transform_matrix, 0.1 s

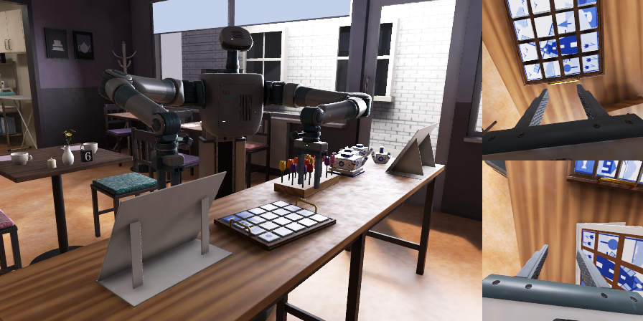R 663 -418 867, 0 0 -100, 94 35 0, 68. L 595 131 865, 1 0 -100, -94 -35 -1, 68. Base. Camera 1804 -591 1276, -91 33 -23, 34 94 1
right matrix: -0.351 0.936 -0.002 0.663 0.936 0.351 0.001 -0.418 0.002 -0.002 -1.000 0.867; gripper: 0.068
left matrix: 0.349 -0.937 0.011 0.595 -0.937 -0.350 -0.004 0.131 0.007 -0.009 -1.000 0.865; gripper: 0.068
base: 0.000 0.000 0.000

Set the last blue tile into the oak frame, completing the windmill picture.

right matrix: -0.351 0.936 -0.002 0.664 0.936 0.351 0.001 -0.418 0.001 -0.001 -1.000 0.867
left matrix: 0.349 -0.937 0.000 0.584 -0.937 -0.349 0.002 0.171 -0.001 -0.001 -1.000 0.868
